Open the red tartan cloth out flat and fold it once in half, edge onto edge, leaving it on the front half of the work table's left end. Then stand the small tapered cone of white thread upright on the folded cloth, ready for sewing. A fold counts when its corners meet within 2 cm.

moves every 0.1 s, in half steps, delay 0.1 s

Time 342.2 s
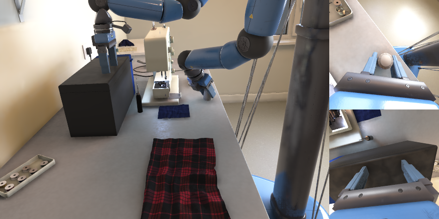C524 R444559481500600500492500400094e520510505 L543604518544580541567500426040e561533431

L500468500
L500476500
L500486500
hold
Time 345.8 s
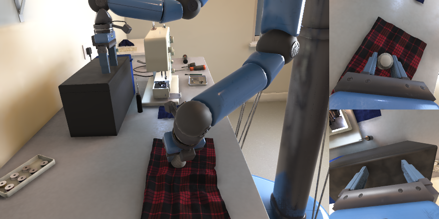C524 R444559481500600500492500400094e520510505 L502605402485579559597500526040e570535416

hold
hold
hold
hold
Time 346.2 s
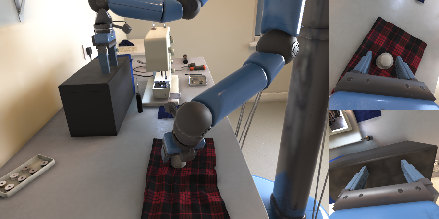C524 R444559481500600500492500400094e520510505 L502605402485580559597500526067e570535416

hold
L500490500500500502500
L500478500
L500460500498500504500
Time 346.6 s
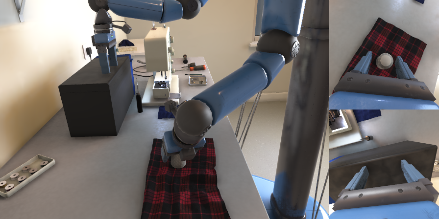C524 R444559481500600500492500400094e520510505 L501603402484580558597501526067e570535416

L500444500498498504500
L496434498497498506500
L489430495499498506500
L476426485499498506500
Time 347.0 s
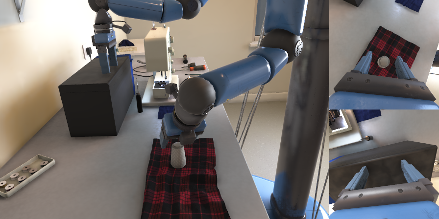C524 R444559481500600500492500400094e520510505 L500589401480580557596505527067e573535419

L461424475497498508500
L450424468497498508500
L446426465499498508500
L452436468499498508500
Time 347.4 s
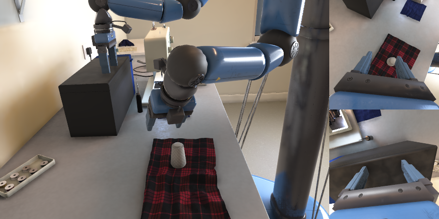C524 R444559481500600500492500400094e520510505 L492574395475580554595510528067e569535415

L461448475497498508500
L474464483
L485478490500498502500
L492488497
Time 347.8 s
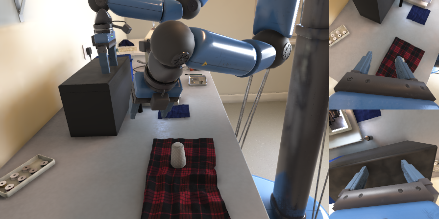C524 R444559481500600500492500400094e520510505 L484564390471580553594515530067e561534409

L498496500
hold
hold
hold
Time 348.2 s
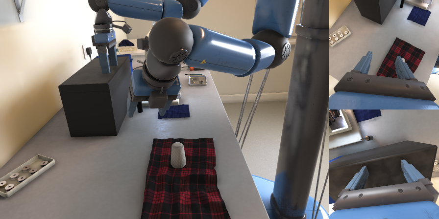C524 R444559481500600500492500400094e520510505 L484564390471580553594515530067e561534409

hold
hold
hold
hold
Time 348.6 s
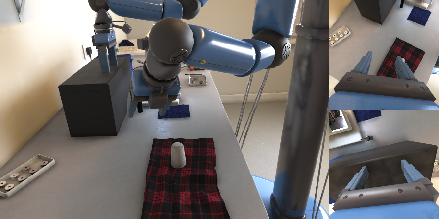C524 R444559481500600500492500400094e520510505 L484564390471580553594515530067e561534409

hold
hold
hold
hold
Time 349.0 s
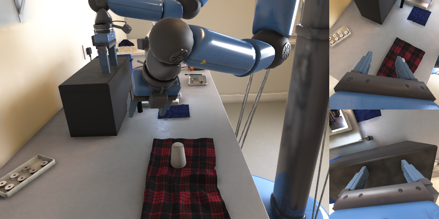C524 R444559481500600500492500400094e520510505 L484564390471580553594515530067e561534409

done
